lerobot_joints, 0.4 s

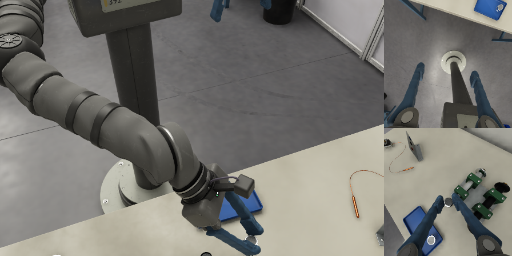R joints 87 17 -94 52 -92 53 -31, 794 -38 105, 43 47 -77, 74 -68 0, 22. L joints 103 46 -68 122 -121 144 -154, 374 182 311, 0 0 -100, 0 -100 0, 124. Camera 1003 -263 698, -62 31 -72, 45 89 0
{"right_j1.pos": 86.7, "right_j2.pos": 17.0, "right_j3.pos": -94.4, "right_j4.pos": 52.0, "right_j5.pos": -92.4, "right_j6.pos": 53.0, "right_j7.pos": -31.2, "right_grip.pos": 18, "left_j1.pos": 103.0, "left_j2.pos": 45.5, "left_j3.pos": -68.0, "left_j4.pos": 121.7, "left_j5.pos": -121.1, "left_j6.pos": 143.6, "left_j7.pos": -153.8, "left_grip.pos": 100}

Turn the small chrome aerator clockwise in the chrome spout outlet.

{"right_j1.pos": 92.2, "right_j2.pos": 13.7, "right_j3.pos": -105.3, "right_j4.pos": 64.2, "right_j5.pos": -127.4, "right_j6.pos": 56.5, "right_j7.pos": 36.6, "right_grip.pos": 10, "left_j1.pos": 103.0, "left_j2.pos": 45.4, "left_j3.pos": -68.1, "left_j4.pos": 121.7, "left_j5.pos": -121.1, "left_j6.pos": 143.6, "left_j7.pos": -153.9, "left_grip.pos": 100}
